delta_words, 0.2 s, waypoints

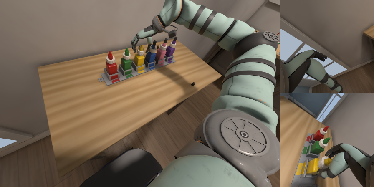R 54 283 444, 1 100 0, -100 1 -2, 45, tips 13 11 104, 18 69 105, 3 69 105. L -487 121 -44, 0 100 0, 77 0 -64, 81, tips 13 10 103, 18 -89 104, 3 -90 105. Base. Camera 406, 14 83 55, 99 -17 0

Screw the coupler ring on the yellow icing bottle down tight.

R left 1 away 1 ccw 26 open 2t500499500i500501500m500500500 L right 0 B500500500
